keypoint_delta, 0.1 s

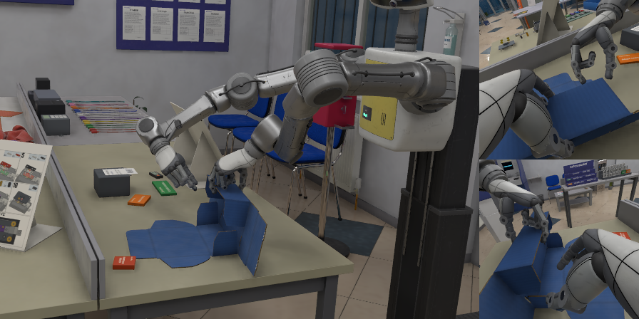R -114 529 1740, 69 72 1, 1 0 -100, 27, tips 14 21 134, 16 81 135, 7 47 80, -11 44 71. L -12 515 1655, -5 94 34, 96 -4 27, 40, tips 12 -11 134, 17 -86 135, 7 -48 67, -11 -47 60. Base. Camera 667, 1 25 97, 100 -5 0

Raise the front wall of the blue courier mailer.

R493479517496508480487508490t500500500i500500500m500500500r500500500 L492501497491499499520500507t503472496i501517498m500501501r500500500 B500500500
